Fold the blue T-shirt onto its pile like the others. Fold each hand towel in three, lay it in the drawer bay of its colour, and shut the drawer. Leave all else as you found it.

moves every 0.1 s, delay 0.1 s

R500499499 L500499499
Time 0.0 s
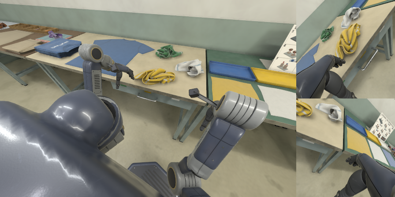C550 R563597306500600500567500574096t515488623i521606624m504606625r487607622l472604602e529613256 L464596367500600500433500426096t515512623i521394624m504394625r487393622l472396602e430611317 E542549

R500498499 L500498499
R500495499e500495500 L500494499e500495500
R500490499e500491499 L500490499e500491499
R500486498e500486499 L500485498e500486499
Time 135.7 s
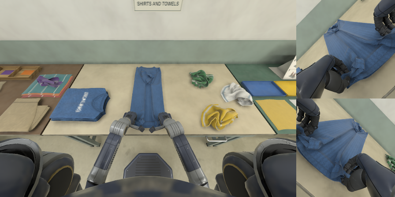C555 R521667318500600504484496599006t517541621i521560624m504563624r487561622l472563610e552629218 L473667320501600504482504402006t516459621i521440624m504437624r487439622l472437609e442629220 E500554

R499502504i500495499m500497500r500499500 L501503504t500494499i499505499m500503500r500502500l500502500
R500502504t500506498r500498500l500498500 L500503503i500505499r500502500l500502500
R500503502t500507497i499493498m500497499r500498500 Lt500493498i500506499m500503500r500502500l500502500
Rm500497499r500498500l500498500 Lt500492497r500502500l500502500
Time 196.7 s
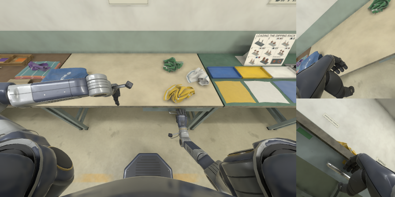C555 R560694349500553585499415553040t515519624i521574625m504574625r487575621l473577609e572631244 L455617334501600492518492402052t515487625i521419625m504420625r487419622l472418609e384552288 E500554

hold
R501499499
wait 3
R501499500
hold
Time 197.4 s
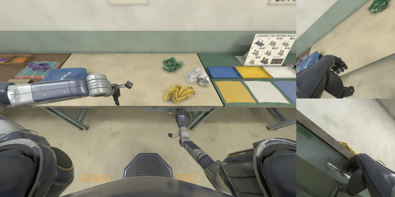C555 R560694349500554584499416554040t515519624i521574625m504574625r487575621l473577609e572631244 L455617334501600492518492402052t515487625i521419625m504420625r487419622l472418609e384552288 E500554

hold
hold
Rt500505500i500495500m500495500r500495500l500496500
hold
Rt500505500i500495500m500495500r500496500l500496500
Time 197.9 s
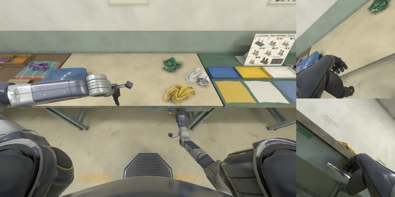C555 R560694349500554584499416554034t515522624i521571625m504571625r487572621l473575609e572630245 L455617334501600492518492402052t515487625i521419625m504420625r487419622l472418609e384552288 E500554

Rt500504500i500495500m500495500r500496500l500496500
Rt500504500i500495500m500495500r500496500l500496500
Rt500504500i500495500m500495500r500496500l500495500
Rt500505500i500495500m500495500r500496500l500495500
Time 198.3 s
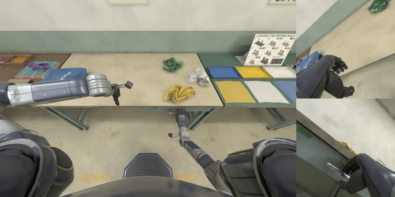C555 R560694349500553584499416553023t515527624i521565625m504565625r487567621l473569609e572630245 L455617334501600492518492402052t515487625i521419625m504420625r487419622l472418609e384552288 E500554

Rt500505500i500495500m500495500r500496500l500495500
Rt500504500i500495500m500495500r500496500l500494500
Rt500505500i500495500m500495500r500496500l500494500
Rt500505500i500494500m500494500r500496500l500494500
